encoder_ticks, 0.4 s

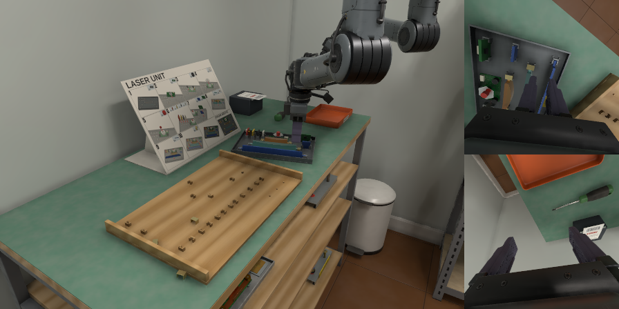R joints -9 -6 41 109 -55 -66 15, 398 -401 204, 48 -1 -88, 1 100 0, 94. L joints -14 14 -41 98 -7 -79 78, 234 71 70, 0 1 -100, -48 88 0, 21. Torso joints 728. Base. Camera -256 975 499, 58 -69 -44, -76 -64 0
1942,1976,2516,3292,1426,1300,2223,94,1891,2213,1583,3166,1970,1154,2936,21,728,0,0,2048

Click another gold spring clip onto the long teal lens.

1942,1976,2516,3292,1427,1299,2223,94,1741,2183,1858,3240,1931,1189,2908,26,728,0,0,2048
